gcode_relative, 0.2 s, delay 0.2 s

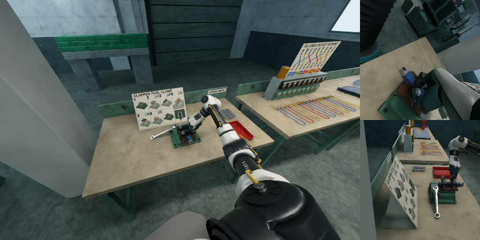R 506 -434 991, 24 -4 -97, 11 99 -1, 11, tips 17 30 124, 15 67 125, 7 45 63, -10 43 56, -22 42 51. Base. Camera 64 -51 1568, 64 -41 -65, -53 -85 0

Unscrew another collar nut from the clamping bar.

G91 G1 X0.2 Y0.7 Z0.4 A1.3 B1.7 C-19.9 S14.3
M100 (middle) -0.5 0.3 3.4
M100 (ring) 0.1 0.5 3.2
M100 (little) 0.0 -0.1 1.1
